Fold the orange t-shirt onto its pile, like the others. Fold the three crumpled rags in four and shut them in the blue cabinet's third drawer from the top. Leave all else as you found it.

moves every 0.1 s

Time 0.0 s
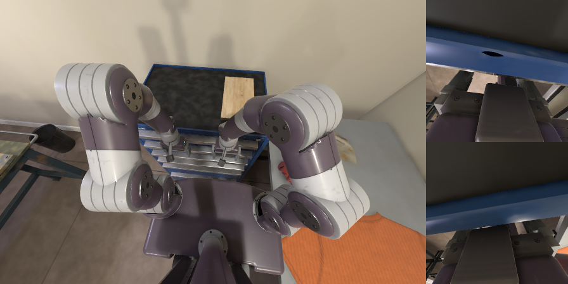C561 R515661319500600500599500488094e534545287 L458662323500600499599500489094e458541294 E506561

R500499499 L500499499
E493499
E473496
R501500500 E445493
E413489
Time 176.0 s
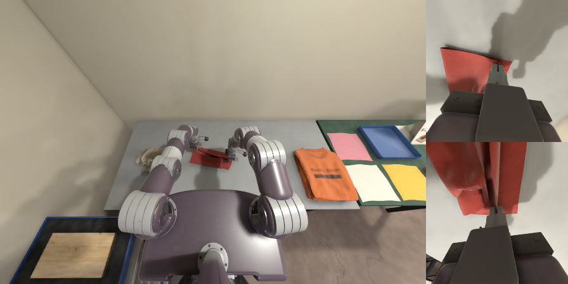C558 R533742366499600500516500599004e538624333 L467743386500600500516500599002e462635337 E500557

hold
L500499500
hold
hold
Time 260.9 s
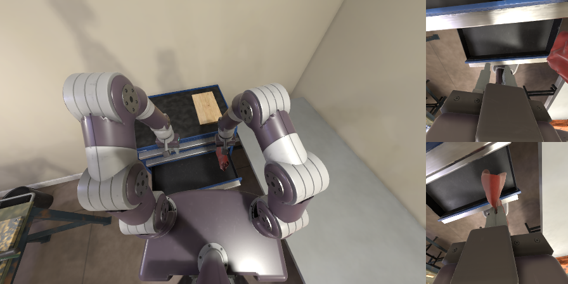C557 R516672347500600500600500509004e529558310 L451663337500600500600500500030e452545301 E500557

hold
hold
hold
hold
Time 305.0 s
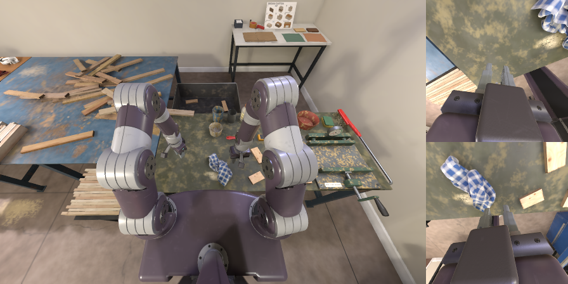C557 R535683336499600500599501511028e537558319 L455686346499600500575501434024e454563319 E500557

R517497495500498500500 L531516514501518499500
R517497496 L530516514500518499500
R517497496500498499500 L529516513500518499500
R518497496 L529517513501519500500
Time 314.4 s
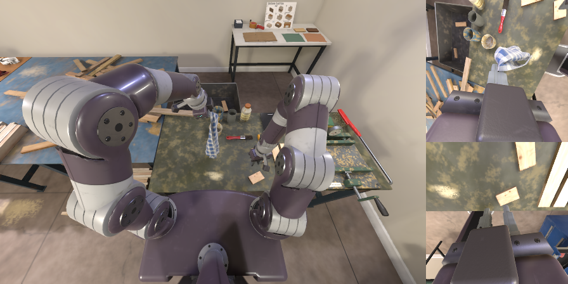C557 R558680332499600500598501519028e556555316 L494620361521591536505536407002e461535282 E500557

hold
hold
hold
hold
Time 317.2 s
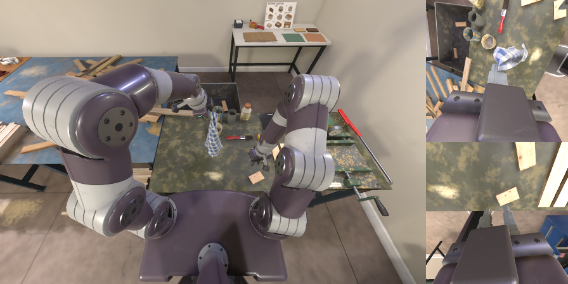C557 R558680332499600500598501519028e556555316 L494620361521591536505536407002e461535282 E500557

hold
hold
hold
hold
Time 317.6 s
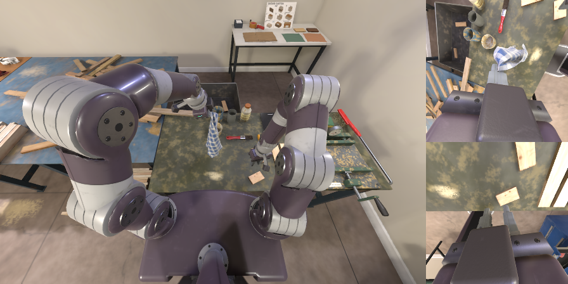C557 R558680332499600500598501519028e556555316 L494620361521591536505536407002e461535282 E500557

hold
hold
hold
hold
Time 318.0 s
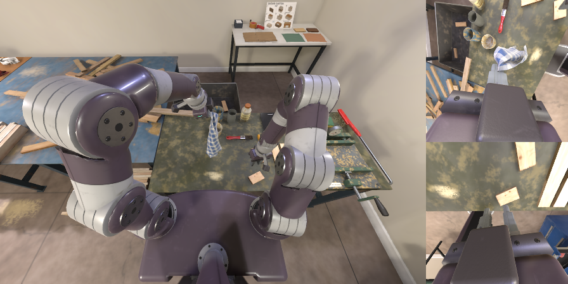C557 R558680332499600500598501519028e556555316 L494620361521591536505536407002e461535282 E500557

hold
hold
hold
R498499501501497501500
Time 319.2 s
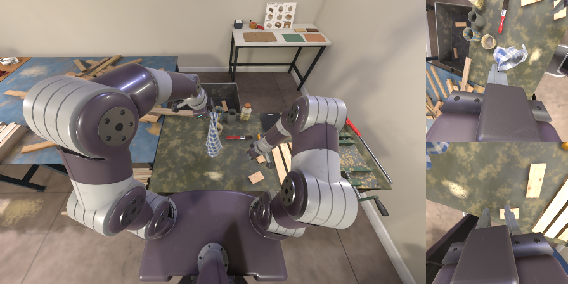C557 R551678341484597516585506553034e555559302 L494620361521591536505536407002e461535282 E500557

R488495509508485506500e501507490 Le500500499
R487496509508485506500
R487495509508484506500
R487496507508484506500
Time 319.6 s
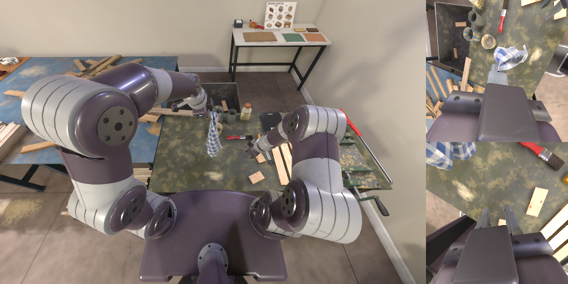C557 R547676344473594521572505569034e555562298 L494619361521591536505536407002e461535282 E500557

R487496506508485506500
R486496506508485506500
R486496506508485506500
R486497505506485507500
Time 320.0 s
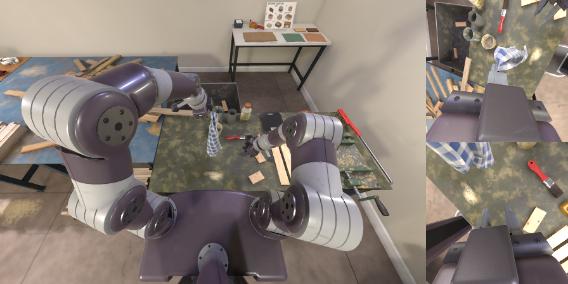C557 R540674348458588524552501585034e556566297 L494619361521591536505536407002e461535282 E500557

R485497504504484508500
R484497503502484509500
R484497502502484509500
R484497502502484509500
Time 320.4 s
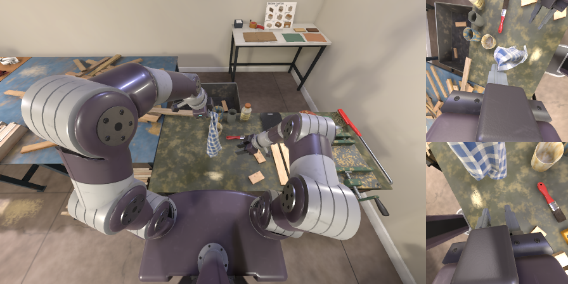C557 R534673350443581516530502595034e557571301 L494619361521591536505536407002e460535282 E500557

R483496502502484509500
R482497500501484509500e502510519
R482497500501485508500e503503528 Le500499501
R484497500502487508500e504495537 Le500501500
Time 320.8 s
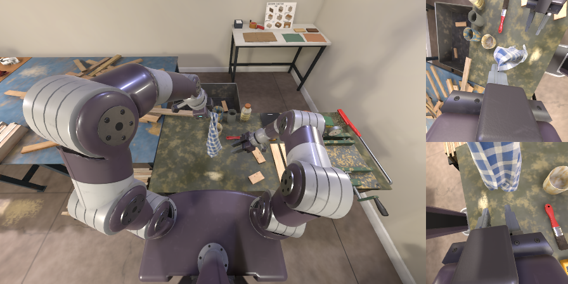C557 R527673351432573503507503600034e558575310 L494620361521591536505536407002e461535282 E500557

R486498500502488507500e505491542 Le500503499
R489497500501490506500
R491497500501492505500
R492498497501494503500
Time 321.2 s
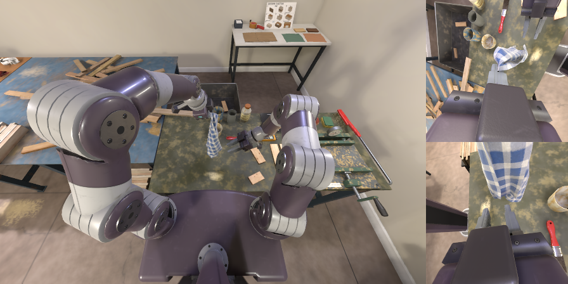C557 R522673351426566493491501600034e559573323 L494621361521591536505536407002e460537281 E500557

R495500496501497502500
hold
R500499500500500500500
hold
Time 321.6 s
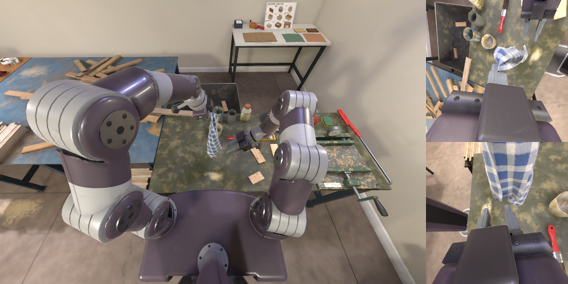C557 R521673350425565491488500599034e559573326 L494621361521591536505536407002e460537281 E500557

hold
hold
R496500499e498498505 Le500501500
R491501499e495497508 Le500502500
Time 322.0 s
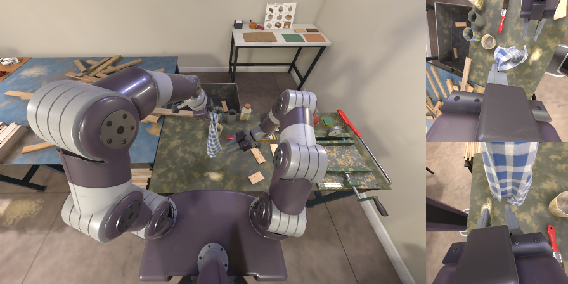C557 R520673351425565491488500599034e559573327 L494621361521591536505536407002e460537281 E500557

R486502498500500499500e491500506
R483503498e487501503
R481504498500500499500e486502502
R481503498e486502502
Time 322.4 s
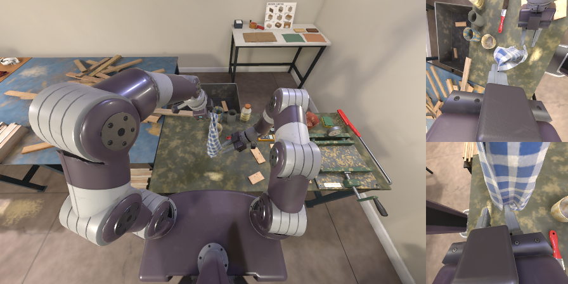C557 R513675350426566491488500599034e554573329 L494621361521591536505536407002e460537281 E500557

R485502499e489501501
R489501499e492501501
R494501499e495501501
Re498499501
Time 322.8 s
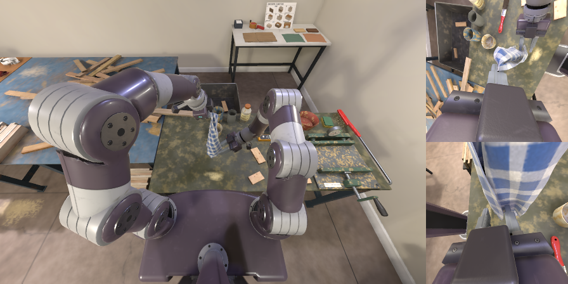C557 R508676350426566491488500599034e551574329 L494621361521591536505536407002e460537281 E500557

R500499499
hold
R500499499500500499500
hold
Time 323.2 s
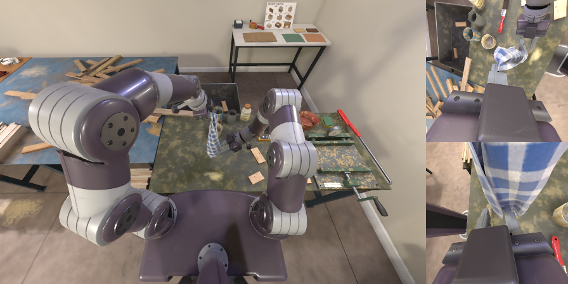C557 R508676350426567491488500599034e550574329 L494621361521591536505536407002e460537281 E500557

hold
hold
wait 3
R500499499501500500490
hold
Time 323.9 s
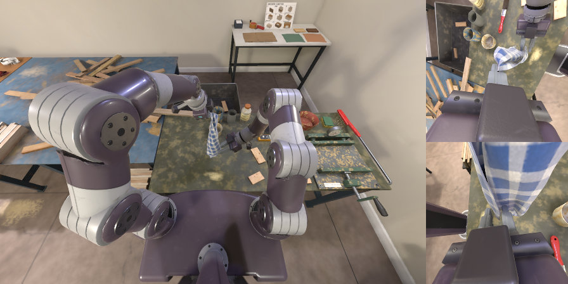C557 R509676350426567491488500599024e550573329 L494621361521591536505536407002e460537281 E500557

hold
R499499499500500500490
R499499499500500500488
hold
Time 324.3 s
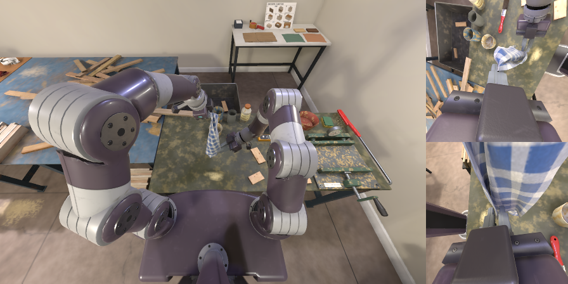C557 R508676350426567491488500599012e550573329 L494621361521591536505536407002e460537281 E500557

hold
R500499499500500500494
R500499499500500500494
hold
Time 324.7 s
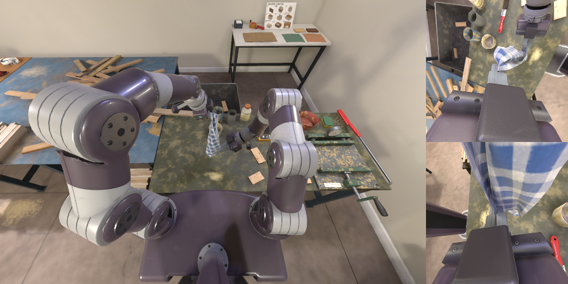C557 R508676350426567491488500599005e550573329 L494621361521591536505536407002e460537281 E500557

hold
hold
R500500499500500500490
hold
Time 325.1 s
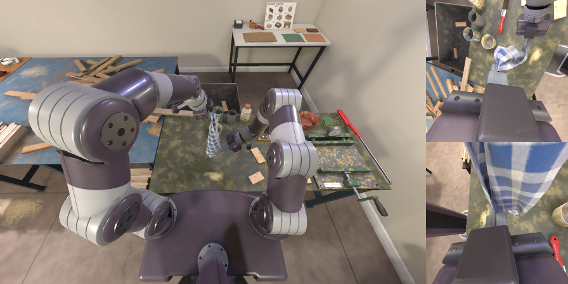C557 R508676350426567491488500599005e550573329 L494621361521591536505536407002e460537281 E500557

R500499499
hold
hold
hold
R501497501501501498500 L497501500
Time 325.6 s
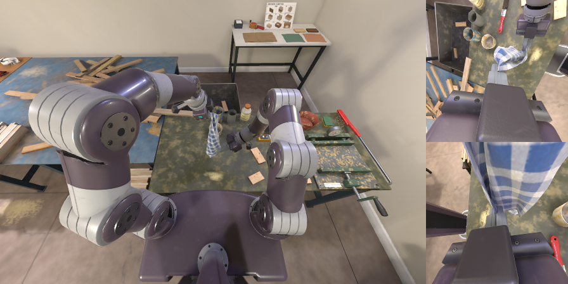C557 R509676350426567491488500599005e550573329 L494621361521591536505536407002e460537281 E500557

R503493503502501496500 L494504501500500501500
R505489506502501493500 L490507502499500502500
R506487508503502490500 L487508503498499503500
R506486509503503489500 L486509503498499503500
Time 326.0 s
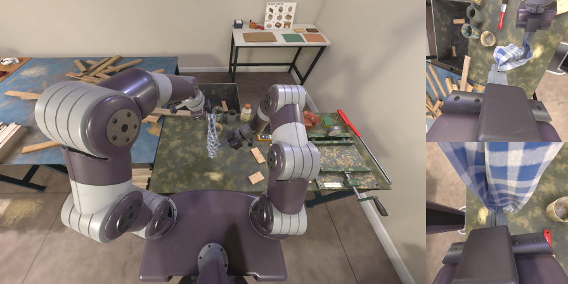C557 R510672353433574495490498600005e549567326 L491624362518592535505534406002e460538283 E500557

R507484509503503489500 L485511503498499503500
R508484509504502488500 L485511503498500503500
R508484509504502488500 L485511504499500503500
R508484510504502489500 L485510504499499503500
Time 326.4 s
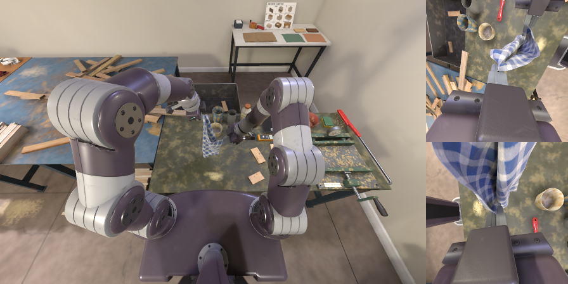C557 R514666357446584502494494600004e546558320 L485629364515594532504531405002e460539287 E500557

R508484510504502488500 L485511504498499503500
R508484509503502488500 L486511503498500504500
R508484509503503489500 L486511503498500504500
R508483510504503489500 L485510504498499503500
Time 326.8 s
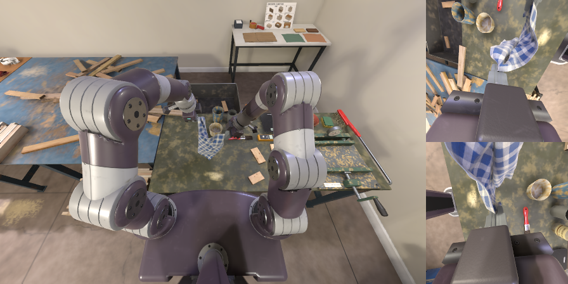C557 R517660361459591507496491599004e544552314 L479633366510595529503529404002e460541291 E500557

R508483510504502488500 L485510504498499503500
R508484509503502488500 L485510503498500503500
R508484509503503489500 L485511503498500503500
R508483510504503489500 L486511504498500503500
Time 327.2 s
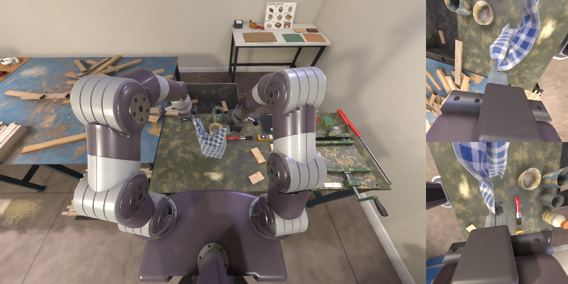C557 R521652365477596513498486599004e541547310 L472638368506597525502525403002e459543296 E500557

R508482510504502489500 L486510504498499504500
R508483509504502489500 L486510503498499504500
R508485508503502489500 L487509503499500503500
R506488505502502491500 L490507502499500502500
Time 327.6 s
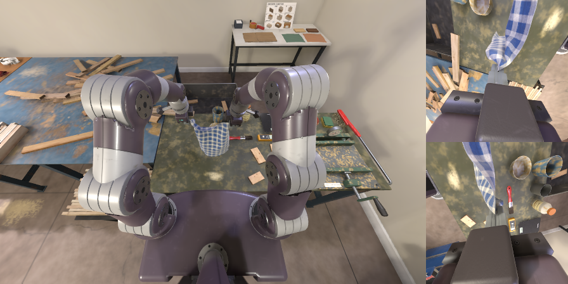C557 R524646370493598519498481598004e539545307 L466643370501598522501522402002e458546301 E500557

R504490504502502494500 L493505501
R502494502 L496502500500500501500
R501498500501500499500 L499500499500500501500
hold
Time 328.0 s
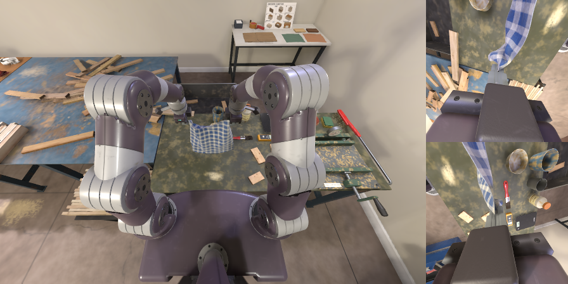C557 R526643371499598521499479598004e538544306 L464645370500598521501521402002e458547302 E500557

hold
hold
hold
hold
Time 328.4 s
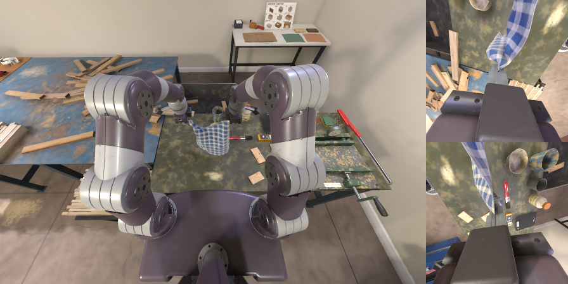C557 R526643371499598521499479598004e538544306 L464645370499598521501521402002e458547302 E500557

hold
hold
hold
hold
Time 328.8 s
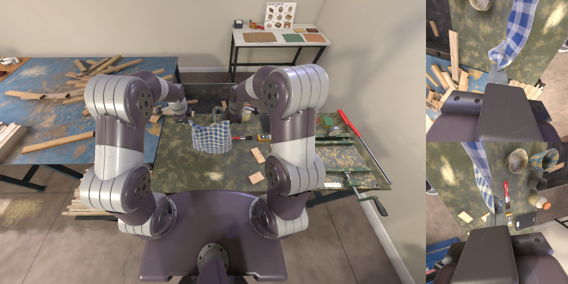C557 R526643371499598521499479598004e538544306 L464645370499598521501521402002e458547302 E500557

hold
hold
hold
hold
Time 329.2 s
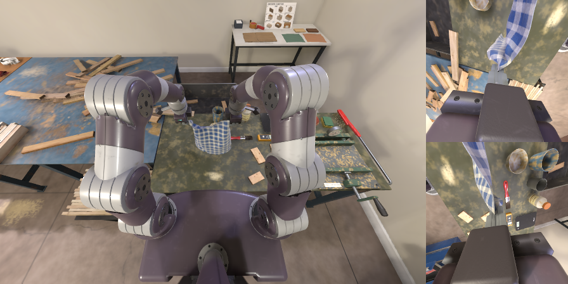C557 R526643371499598521499479598004e538544306 L464645370499598521501521402002e458547302 E500557

hold
hold
hold
hold
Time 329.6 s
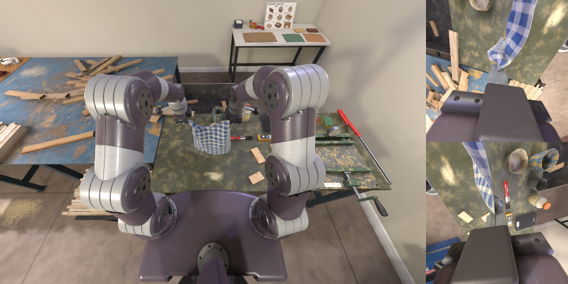C557 R526643371499598521499479598004e538544306 L464645370499598521501521402002e458547302 E500557

hold
hold
hold
hold
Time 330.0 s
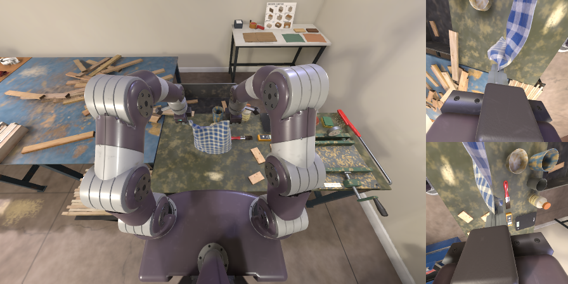C557 R526643371499598521499479598004e538544306 L464645370499598521501521402002e458547302 E500557

hold
hold
hold
hold
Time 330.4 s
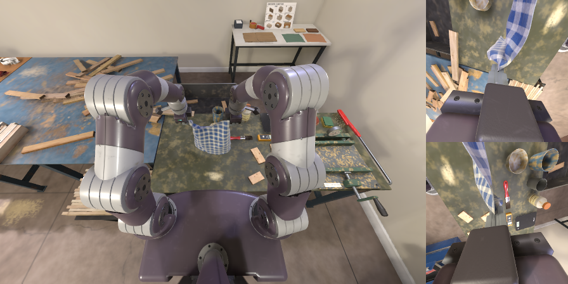C557 R526643371499598521499479598004e538544306 L464645370499598521501521402002e458547302 E500557

hold
hold
hold
hold
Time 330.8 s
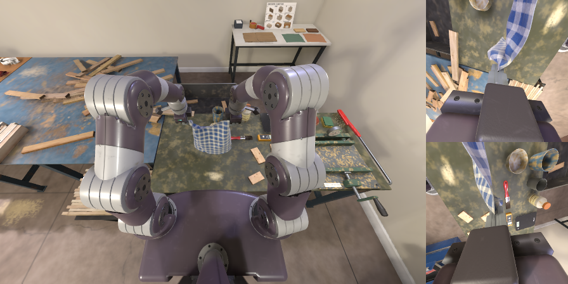C557 R526643371499598521499479598004e538544306 L464645370499598521501521402002e458547302 E500557

hold
hold
hold
hold
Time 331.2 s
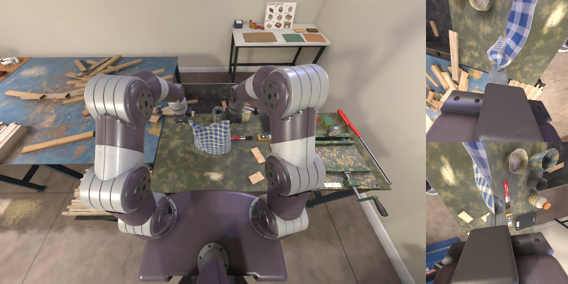C557 R526643371499598521499479598004e538544306 L464645370499598521501521402002e458547302 E500557

hold
hold
hold
hold
R501499499
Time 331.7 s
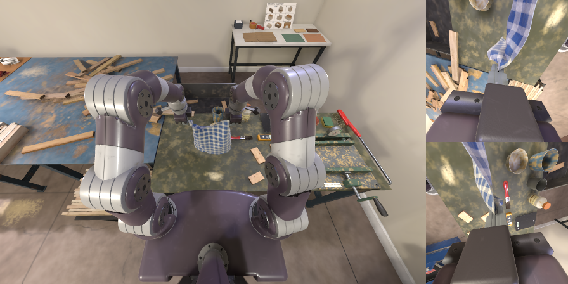C557 R526643371499598521499479598004e538544306 L464645370499598521501521402002e458547302 E500557

R504501499 L497501498
R508504499 L493503498
R509505499 L491505499
R509504499 L491505499
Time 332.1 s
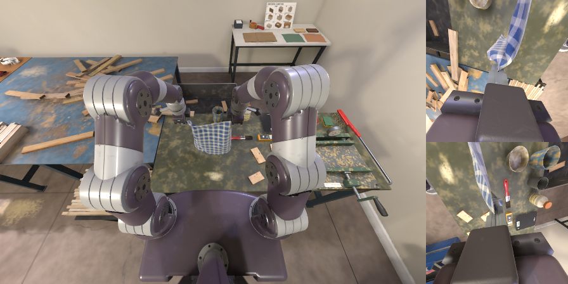C557 R528645371499598521499479598004e539545306 L462646370500598521501521402002e457547303 E500557

R506502499 L494503499
hold
hold
R500499498 L500499498
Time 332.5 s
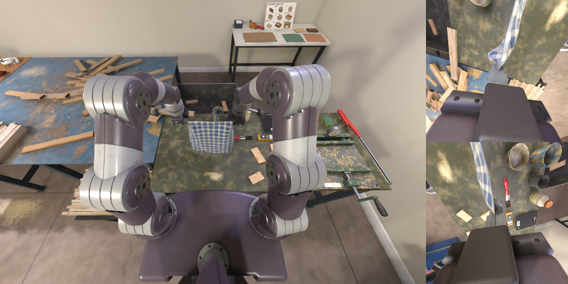C557 R530646371499598521499479598004e540545307 L461647370499598521501521402002e457547303 E500557

hold
hold
hold
hold
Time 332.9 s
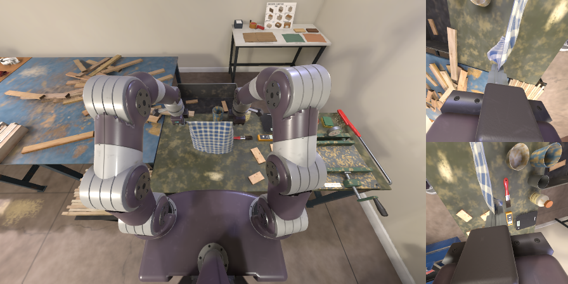C557 R530646371499598521499479598004e540545307 L461647370499598521501521402002e457547303 E500557

hold
hold
hold
hold
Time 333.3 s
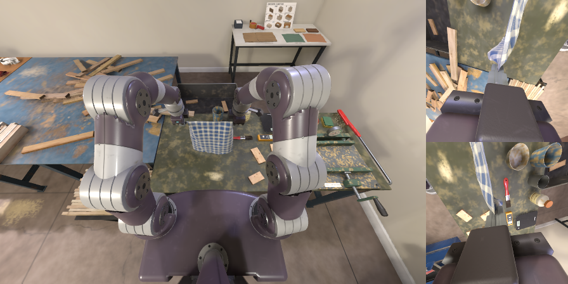C557 R530646371499598521499479598004e540545307 L461647370499598521501521402002e457547303 E500557

hold
hold
hold
hold
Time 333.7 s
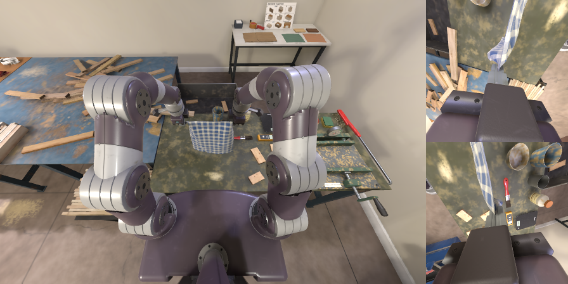C557 R530646371499598521499479598004e540545307 L461647370499598521501521402002e457547303 E500557

hold
hold
hold
hold
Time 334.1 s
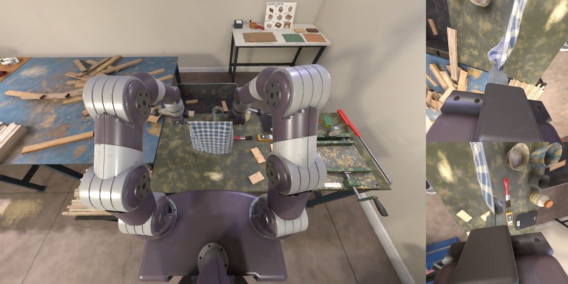C557 R530646371499598521499479598004e540545307 L461647370499598521501521402002e457547303 E500557

hold
hold
R500504496 L500504496
R500510492 L500510492
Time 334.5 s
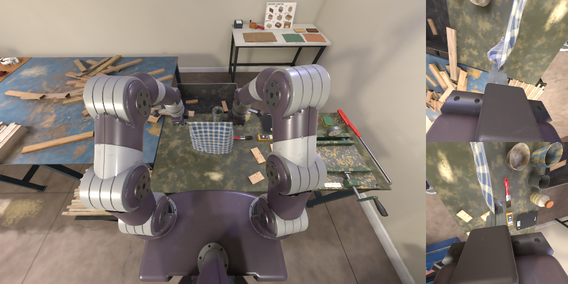C557 R530647370499598521499479598004e539545307 L461649369499598521501521402002e457548303 E500557

R500515487 L500515488
R500519483 L501519485
R500521481 L501522481
R501522479 L500522480
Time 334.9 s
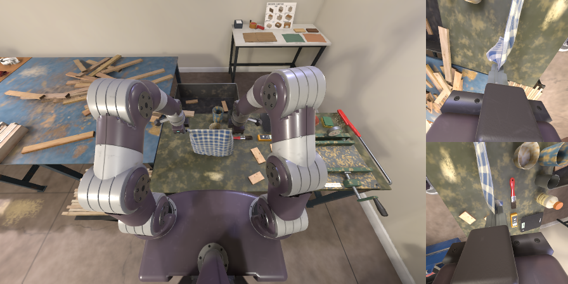C557 R530656364500598521499479598004e539546308 L461657363499598521501521402002e457549303 E500557

R501522478 L500522479
R500521478 L501522478
R500521478 L501522478
R500521477 L500522478
